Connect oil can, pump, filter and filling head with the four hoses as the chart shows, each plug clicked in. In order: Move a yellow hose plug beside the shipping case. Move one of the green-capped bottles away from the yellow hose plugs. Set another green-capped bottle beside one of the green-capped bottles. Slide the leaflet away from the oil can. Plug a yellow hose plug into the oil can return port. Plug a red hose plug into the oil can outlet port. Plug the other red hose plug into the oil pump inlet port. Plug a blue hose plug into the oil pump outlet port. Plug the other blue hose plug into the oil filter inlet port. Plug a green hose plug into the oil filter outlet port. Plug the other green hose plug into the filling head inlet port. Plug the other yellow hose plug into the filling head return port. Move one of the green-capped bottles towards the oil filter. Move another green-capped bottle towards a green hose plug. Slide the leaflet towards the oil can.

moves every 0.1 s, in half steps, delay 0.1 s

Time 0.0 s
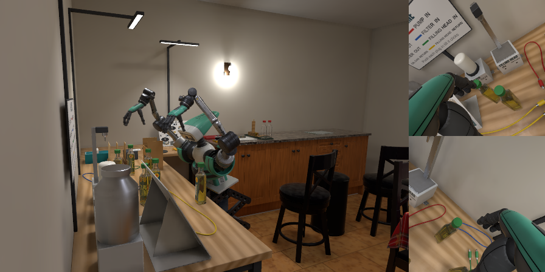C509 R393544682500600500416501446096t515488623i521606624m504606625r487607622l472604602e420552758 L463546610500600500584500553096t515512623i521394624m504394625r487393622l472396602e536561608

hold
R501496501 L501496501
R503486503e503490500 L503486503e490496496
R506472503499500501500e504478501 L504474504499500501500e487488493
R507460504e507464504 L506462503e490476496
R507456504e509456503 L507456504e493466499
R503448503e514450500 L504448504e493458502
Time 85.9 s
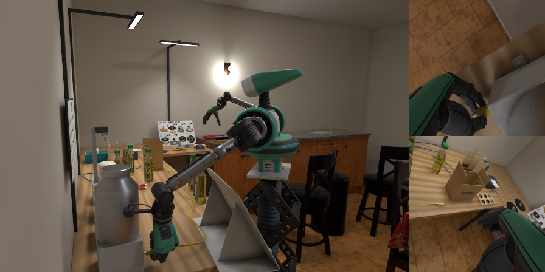C509 R516547722500600500409500541096t515488623i521606624m504606625r487607622l472604602e617532718 L465624453466571561460430559011t515467625i525441625m506441625r490457556l478458551e539530474

L540494516
hold
hold
hold
hold
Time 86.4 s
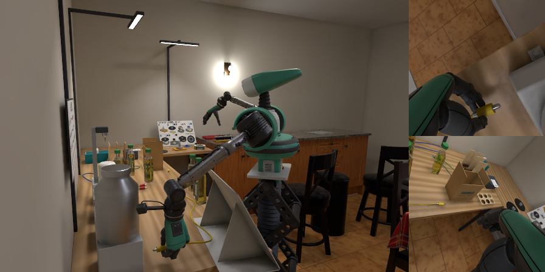C509 R516547722500600500409499541096t515488623i521606624m504606625r487607622l472604602e617532718 L472623456466571561460430559012t515467625i523441625m507441625r490457556l478458551e544527473

hold
L484498490500502500500
L470498482500504500500
L464500483
L471500487
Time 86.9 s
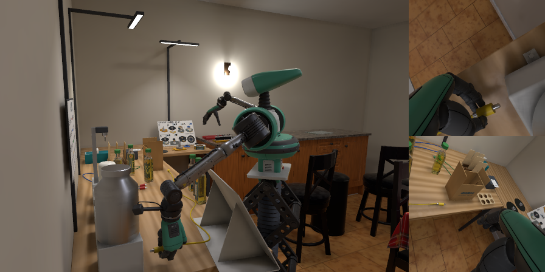C509 R516547722499600500409499541096t515488623i521606624m504606625r487607622l472604602e617532718 L468623453467571562461430560012t515467625i523441625m507441625r490457556l478458551e539530474

L480500492
L486498495
L487498496
L487498496
hold
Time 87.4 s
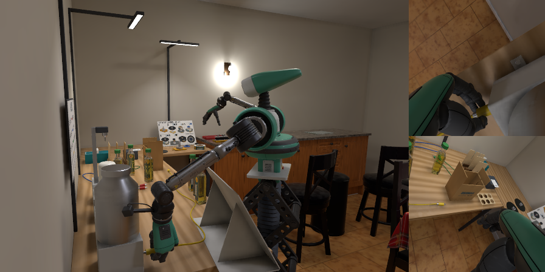C509 R516547722499600500409499541096t515488623i521606624m504606625r487607622l472604602e617532718 L463623451467571562461430560012t515467625i523441625m507441625r490457556l478458551e535533475

Lt503484495i498511496m499504498
L496498499t504483495i498512496m499505498
Lt504481493i498513495m500506497
Lt505480493
Li498514495
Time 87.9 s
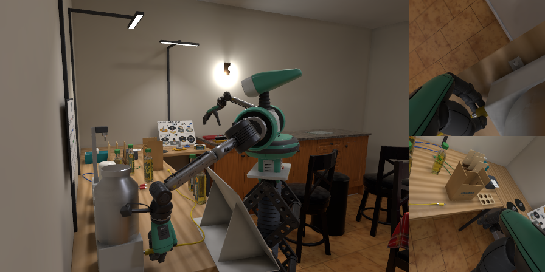C509 R516547722499600500409499541096t515488623i521606624m504606625r487607622l472604602e617532718 L463623451468571562461430560011t514466625i523441625m506441625r490457556l478458551e535533475

L494498500501498499500t506471488i497518492m499511495l500500501
L489498500504494496500t507466484i497521490m499514493
L484496499503492494500t507465483i496522490m499515493
L480496500501494496500l501500500
L482494502501496499500t505463482i490516494m498517492
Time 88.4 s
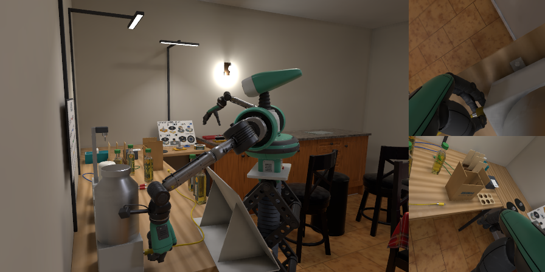C509 R516547722499600500409499541096t515488623i521606624m504606625r487607622l472604602e617532718 L462623451468572562456431557009t514466624i531444624m507441625r490457556l478458551e532535476

L479494502
L476494502
L476498502i494520492m499519490
L476500505
L475502506
